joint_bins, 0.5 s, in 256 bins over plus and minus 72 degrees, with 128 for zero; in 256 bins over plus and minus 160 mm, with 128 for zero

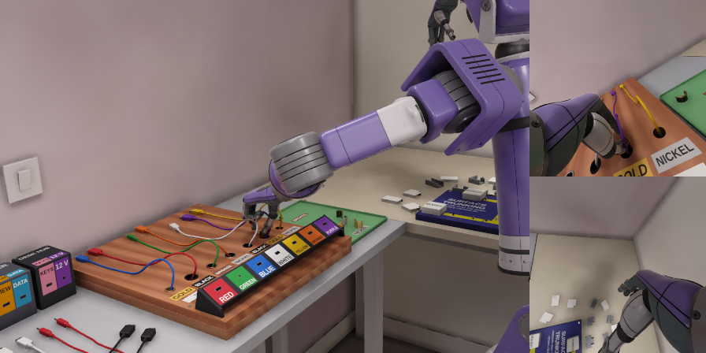R joints 134 27 -92 18 -93 106 -171, 562 -368 436, -44 18 -88, 83 -29 -47, 96, tips 15 -12 123, 21 106 124, 4 106 125, -13 107 122. L joints 61 72 -71 114 14 -58 91, 492 352 63, 22 4 -97, -89 -39 -22, 6, tips 15 -32 125, 15 -61 125, 6 -44 75, -10 -40 66. Torso joints 489. Base. Camera -763 1141 645, 80 -52 -29, -55 -83 -5

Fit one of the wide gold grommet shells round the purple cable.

128 128 128 128 128 128 128 255 128 128 128 128 128 128 128 128 128 128 128 128 131 127 130 126 133 127 123 14 128 126 128 128 128 128 128 128 128 128 128 128 128 128 128 128
